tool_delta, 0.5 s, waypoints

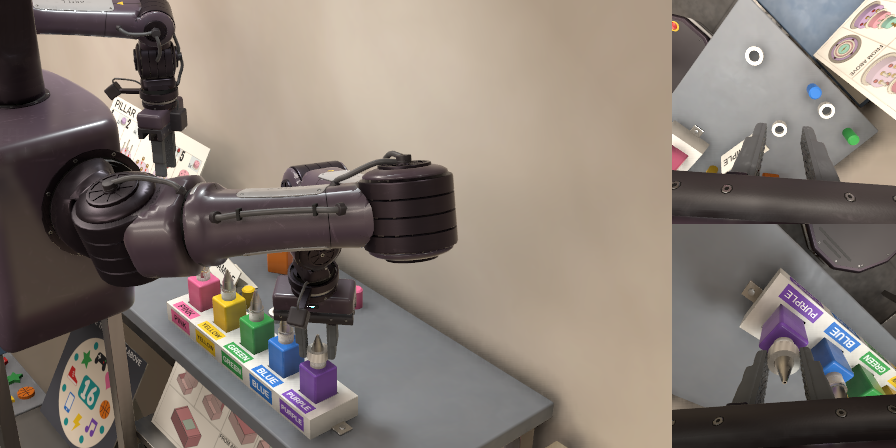R -29 804 1161, 3 98 20, -99 0 13, 30. L -323 733 1658, 0 100 0, 23 0 97, 34. Base. Camera 920, 0 46 89, 100 0 0

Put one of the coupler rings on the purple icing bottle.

R500501502526500625494 L500500500 B500500500
